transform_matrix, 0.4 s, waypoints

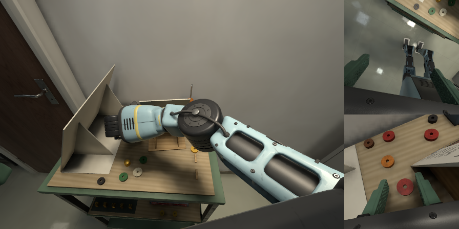R 635 37 63, 65 -33 -68, -45 -89 0, 48. L 260 240 388, 0 0 -100, 0 -100 0, 110. Base. Head -12 43. Camera 139 -17 561, 72 -15 -68, -21 -98 0
right matrix: 0.610 -0.447 0.654 0.635 -0.303 -0.894 -0.329 0.037 0.732 0.002 -0.681 0.063; gripper: 0.048
left matrix: 1.000 -0.001 0.000 0.260 -0.001 -1.000 0.000 0.240 0.000 0.000 -1.000 0.388; gripper: 0.110
base: 0.000 0.000 0.000
head: -0.207 0.747

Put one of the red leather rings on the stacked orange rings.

right matrix: 0.618 -0.447 0.646 0.640 -0.310 -0.895 -0.322 0.032 0.722 -0.001 -0.692 0.027
